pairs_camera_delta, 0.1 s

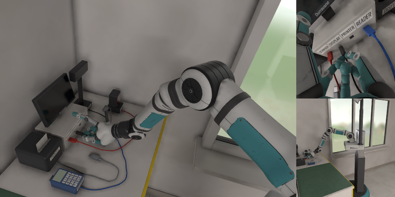R -267 158 938, -90 17 40, 36 81 46, 85, tips 0 -114 131, 8 -2 147, -9 -13 115, 13 -18 89, -9 -2 147. Base. Camera 762, 13 -79 -60

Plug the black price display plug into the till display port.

position x=-1 y=-1 z=-2 rotation rx=+0.0 ry=+0.0 rz=+0.1 grip=+2 thumb thumb_x=+0 thumb_y=+1 thumb_z=+0 index index_x=-13 index_y=+1 index_z=-8 middle middle_x=-2 middle_y=-3 middle_z=-6 ring ring_x=-1 ring_y=+1 ring_z=+4 little little_x=+13 little_y=+1 little_z=-8 | base forward=+0 left=+0 turn_left=+0.0
